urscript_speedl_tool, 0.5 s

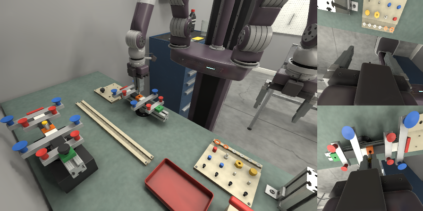R -87 368 616, 0 100 0, -76 0 65, 13. L 380 282 354, 0 100 -1, -75 1 66, 94. Base. Camera 501, 2 61 79, 100 -3 0

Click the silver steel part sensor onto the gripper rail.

speedl(in_tool([0.001, 0.000, 0.036, 0.00, -0.01, 0.02]), a=5) # right
rq_move(254) # right
speedl(in_tool([0.000, 0.000, 0.000, 0.00, 0.00, 0.00]), a=5) # left
rq_move(0) # left
set_base([0.000, 0.000, 0.000])
